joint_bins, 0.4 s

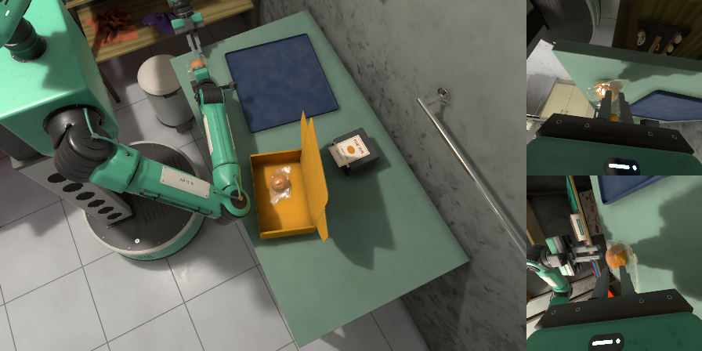R joints 47 30 -81 112 -115 29 74, 437 114 50, 5 89 -46, -3 -46 -89, 20. L joints 38 63 -57 114 99 -59 -59, 464 212 48, -4 -66 -75, 100 -5 0, 11. Torso joints 616. Base. Camera 305 -747 1187, 15 33 -93, 91 -41 0

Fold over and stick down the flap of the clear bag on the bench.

127 125 129 126 126 129 130 39 125 128 128 126 130 131 123 26 128 128 128 128
